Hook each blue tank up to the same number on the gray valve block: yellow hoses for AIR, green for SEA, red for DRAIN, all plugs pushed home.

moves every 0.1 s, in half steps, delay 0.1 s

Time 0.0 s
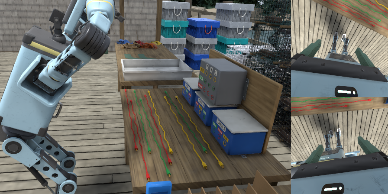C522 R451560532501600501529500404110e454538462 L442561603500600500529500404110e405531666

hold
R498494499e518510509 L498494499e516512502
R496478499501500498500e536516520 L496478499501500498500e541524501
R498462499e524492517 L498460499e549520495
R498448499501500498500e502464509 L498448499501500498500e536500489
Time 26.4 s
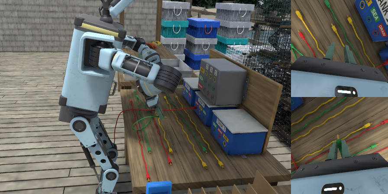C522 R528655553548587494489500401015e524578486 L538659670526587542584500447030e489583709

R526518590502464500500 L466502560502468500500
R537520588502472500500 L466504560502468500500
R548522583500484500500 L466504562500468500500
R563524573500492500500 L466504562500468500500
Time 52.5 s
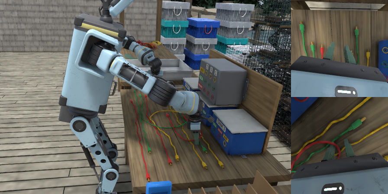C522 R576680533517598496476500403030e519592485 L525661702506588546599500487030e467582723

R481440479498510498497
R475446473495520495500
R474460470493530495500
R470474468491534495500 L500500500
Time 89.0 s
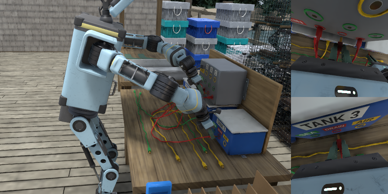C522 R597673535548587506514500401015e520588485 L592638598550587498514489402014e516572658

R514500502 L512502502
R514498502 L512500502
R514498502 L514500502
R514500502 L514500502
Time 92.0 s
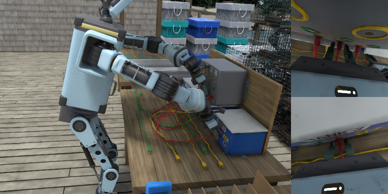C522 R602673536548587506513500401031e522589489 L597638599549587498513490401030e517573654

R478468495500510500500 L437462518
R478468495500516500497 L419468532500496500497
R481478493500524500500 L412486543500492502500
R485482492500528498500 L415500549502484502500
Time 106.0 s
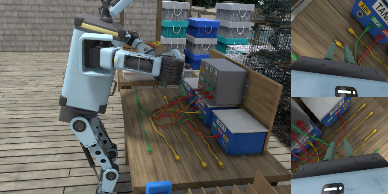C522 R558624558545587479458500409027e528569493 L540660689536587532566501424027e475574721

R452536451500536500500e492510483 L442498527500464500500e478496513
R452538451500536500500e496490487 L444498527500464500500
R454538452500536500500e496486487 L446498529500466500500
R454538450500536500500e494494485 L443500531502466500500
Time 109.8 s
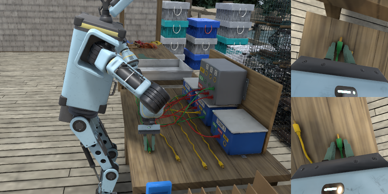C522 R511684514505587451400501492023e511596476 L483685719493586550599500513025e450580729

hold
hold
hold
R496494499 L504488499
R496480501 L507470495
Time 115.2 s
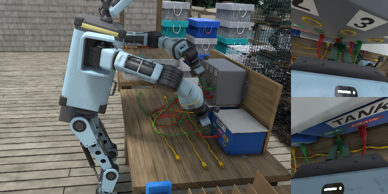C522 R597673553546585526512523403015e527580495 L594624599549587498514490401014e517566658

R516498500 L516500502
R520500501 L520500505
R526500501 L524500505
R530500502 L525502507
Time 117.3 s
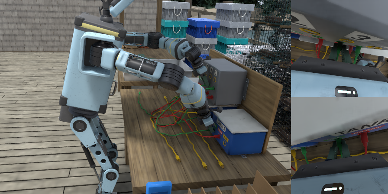C522 R600673553546585526513523403015e529580499 L598624599549587498514490401014e517567655

hold
hold
R498494500 L496494501
R490484499 L488482502
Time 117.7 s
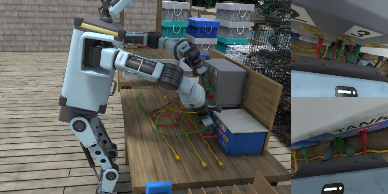C522 R599673553546585526513523403031e528580498 L597624599549587498513490401030e517567656

R475468493 L467470508
R457456486 L439464518
R450458481498506500497 L421468530500500500497
R454470480498518502500 L414484539500500502497
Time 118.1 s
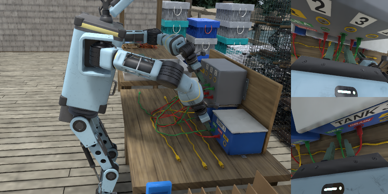C522 R593666551546585525512522403031e526575491 L587618602550587498513490401030e516562664

R460480479496526501500 L413500549500492502500
R465484477496530503500 L414510557502478502500
R465488477496530503500 L417516564504470503500
R463490473496530501500 L422522570504466503500
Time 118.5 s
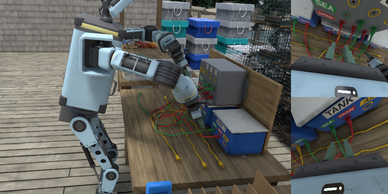C522 R584661546549586513492520402028e523573483 L568618613549587503524490403027e511559680

R463492471496530501500 L426528575502466502500
R466492469496530503500 L429530577501466504500
R466494467496530503500 L433532578501466504500
R468496466494530503500 L437534578504468503500
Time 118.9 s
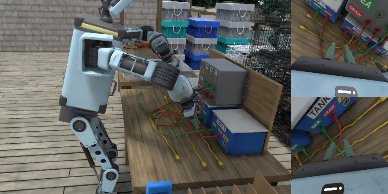C522 R575659539548588499469516406028e520573479 L552623630545588517548492412027e505561692

R468498464494530503500 L439536579504468503500
R470498464496530501500e495496491 L439536581502466502500
R469498462496530501500 L439538583502466502500
R471498462496530503500 L441534581504468503500e458512545
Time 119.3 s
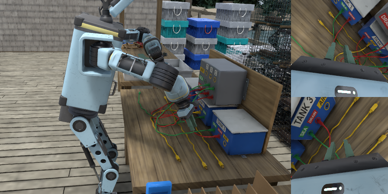C522 R568659531545588485448512415028e519573477 L538632648538588529568494427027e497565703

R471500460496530503500 L441536581504468503500e454512544
R471500460496530503500 L443538581502466502500e448516546
R471500460494532503500 L443540583502466502500
R473502460494532503500 L443540581504468503500
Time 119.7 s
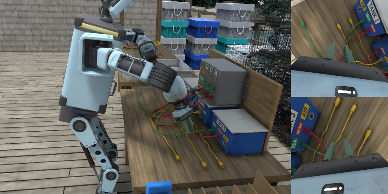C522 R562659522538588472429508430028e517573474 L525640666528588539584496446027e487569713

R473504460496530503500 L443540579504468503500
R471504458496530501500 L443542579502466502500
R471504458496530501500 L445542578502468502500
R473506460496530503500 L445544578502468502500
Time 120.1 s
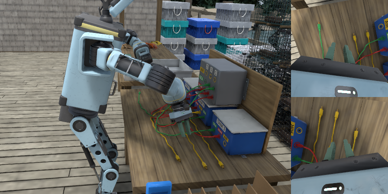C522 R556660513528588462415505448028e515574472 L512649684516587546595499469027e473573722

R473510462494530503500 L445548578502470500500
R475514462494530503500 L448552574502478500500
R473522462496526503500 L453556568502488502500
R473534462498518502500 L457560563e456502512
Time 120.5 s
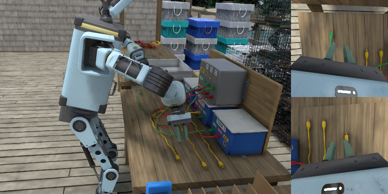C522 R550663504516587453405501469028e513576470 L501660700506587549599500488027e458575728

R476544467498510502500 L465560552500498500500e469502508
R485546476500504500500 L477554537
R494540487 L485546522
R497530496 L493534509
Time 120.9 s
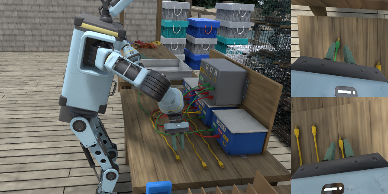C522 R545672498512587452403500476028e510580468 L494673711505587549599500490027e451576729

R500516500 L500516502
L500506500
hold
hold
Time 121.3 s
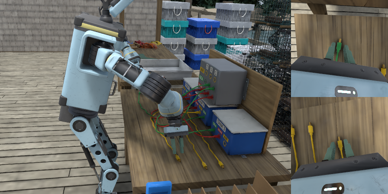C522 R545675497512587452403500475028e510582468 L493676711505587549599500490027e452578729

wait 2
R501506504 L500506500
R501512506500502500500 L502514500
R501520506500504500500e512506514 L502522500500498500500
R501524504500504500500 L502526500
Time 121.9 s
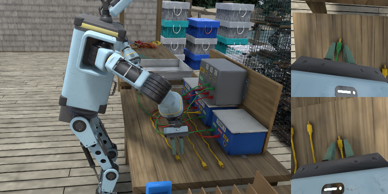C522 R545677498511587452403500477028e511583469 L493678711505587549599500490027e453579728

R500526502500504500500 L500526500500498500500
R500524502 L500524498
R500518500 L500518500
R500512500 L500512500
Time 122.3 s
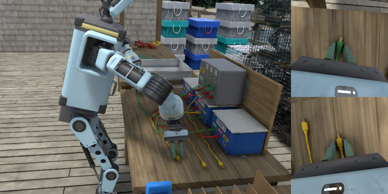C522 R546683499510587451402500479028e513585472 L493684711504587549600500491027e456582727

hold
R500502500 L500502500
R500502500500500500473 L500502500500500500473
hold
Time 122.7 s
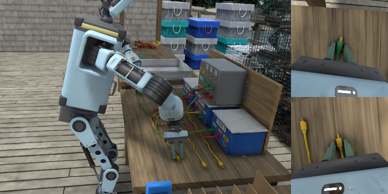C522 R546683499510587451402500479026e513586473 L493685711504587549600500491025e457583727

hold
hold
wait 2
L503488494
L504470486
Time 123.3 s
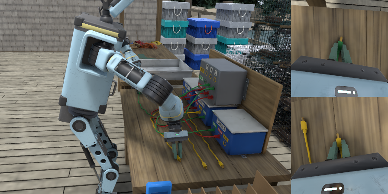C522 R546683499511587451402500479015e513586473 L493685711504587549600500491014e457583727

L506446469500506500500
L510428451500512500500e501476504
L517422436500520500500e514476500
L524424426500528500500
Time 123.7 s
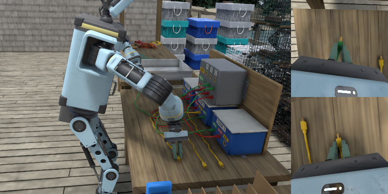C522 R546683499511587451402500479015e513586473 L495672703508587549599499485014e456579728

L530430423500532500500
L533436420500534502500
L535440416500532502500
L538444414500532500500
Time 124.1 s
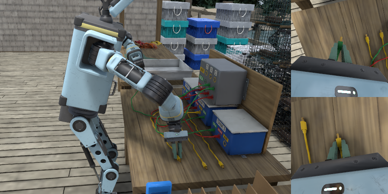C522 R546683499511587451402500479015e513586473 L502656685519587545592500461014e463576726

L539446414500532500500e575486464
L544448413500532500500
L548450413500532500500
L551452416500532500500
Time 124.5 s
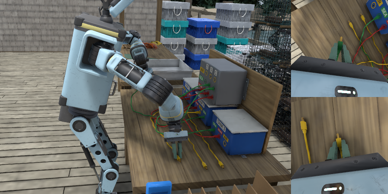C522 R546683499511587451402500479015e513586473 L511644666530587539579500439014e479574718

L555454417500532500500
L558454415500534500500
L561458417500534500500
L563460418498534500500e547466448
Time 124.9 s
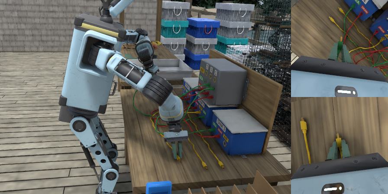C522 R546683499511587451402500479015e513586473 L524634647539587530561500421014e493569707

L565462420498532500500
L569462420500532500500
L573464423500532500500
L576470427498532500500
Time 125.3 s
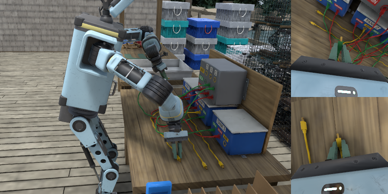C522 R546683499511587451402500479015e513586473 L539626629545587520540501408014e503562695

L584474432498534500500
L588480441500532500500
L596492458498522498500
L600504477498512498500
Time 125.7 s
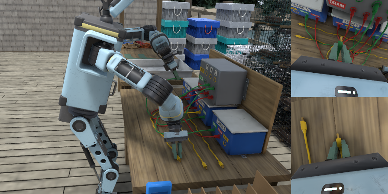C522 R546683499511587451402500479015e513586473 L558620615548587509517500401014e509559685

L600512491
L599516501
L586516507
L567512509
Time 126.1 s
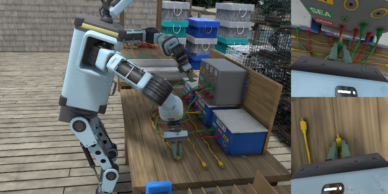C522 R545683499510587451402500479015e513586473 L579623613548587506513500401014e513562676

L545506508
L526504505
L512504504
hold
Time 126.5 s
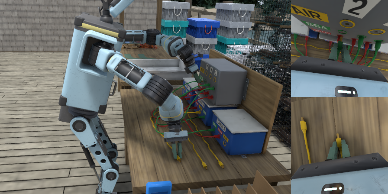C522 R545683499510587451402500479015e513586473 L588624614549587506513500401014e514564671

hold
hold
hold
L506500501500500502500
L512500502
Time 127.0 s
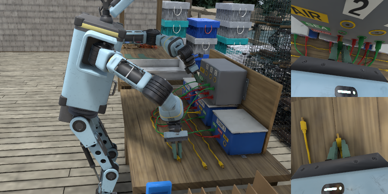C522 R545683499510587451402500479015e513586473 L588624615549587506513500401014e514564671

L512500500
L512500500
L514500502
L514500504
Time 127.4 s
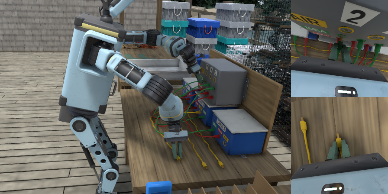C522 R545683499510587451402500479015e513586473 L591624615548587506513500401014e515564669

L514500502
L514500502
L518500502
L524500505
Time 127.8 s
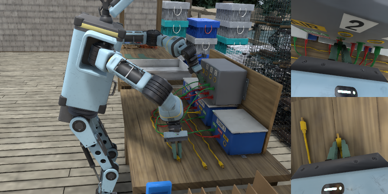C522 R545683499511587451402500479015e513586473 L593624615547588506513500401014e515565668

L527500506
L531500508
L541500509
L547500510
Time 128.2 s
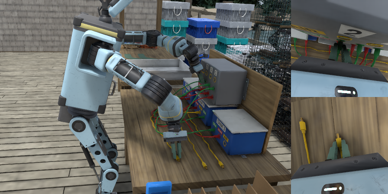C522 R545683499511587451402500479015e513586473 L595624615546589506513500401014e516565666

L539500509
hold
hold
hold
L523498507
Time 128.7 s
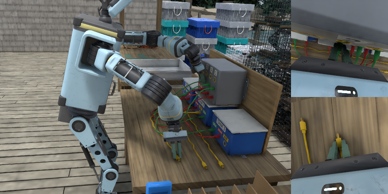C522 R545683499511587451402500479015e513586473 L596625615544590506513500401014e516566664

L510498503
L502498500
L496498499
L496498499
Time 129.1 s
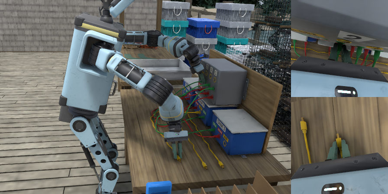C522 R546683499510587451402500479015e513586473 L596625615547588506513500401014e516565666

hold
hold
R497490504 L494498499500500500516
R496474512 L492496499
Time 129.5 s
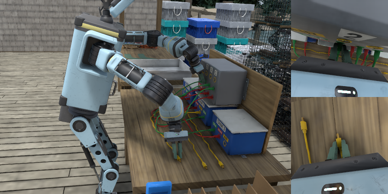C522 R546683499510587451402500479015e513586473 L596625615548587506513500401014e516565667

R495450526500496500500 L486486498
R493432539500490500500 L478476501
R493424552502482498500 L453468508
R492426558502474500500 L430468513500498502500
